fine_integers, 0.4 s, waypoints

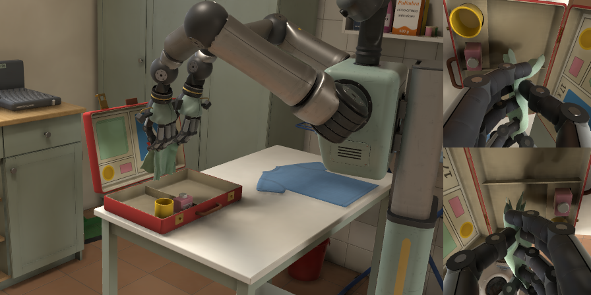R 585 32 230, 24 7 -97, -94 25 -22, 1, tips 0 -9 143, 23 -4 143, 0 10 147, -23 -2 146. L 605 123 230, 18 -17 -97, 95 -22 21, 1, tips 0 10 143, 23 6 144, 0 -8 147, -23 -1 145. Base. Camera -135 1389 662, 37 -88 -28, -91 -40 6
58457,3213,23042,-17889,22851,-1407,80,0,-898,14305,2303,-353,14349,0,951,14677,-2303,-178,14561,60478,12337,23004,22800,17910,520,61,0,1043,14343,2303,582,14412,0,-788,14708,-2303,-81,14494,0,0,0

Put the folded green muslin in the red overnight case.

67548,4659,19500,-17880,22862,-1416,0,0,-139,13977,2303,-366,14351,0,159,14364,-2303,-634,14325,69407,13973,19429,22793,17912,513,0,0,160,13956,2303,578,14388,0,88,14372,-2303,161,14397,-5,8,1
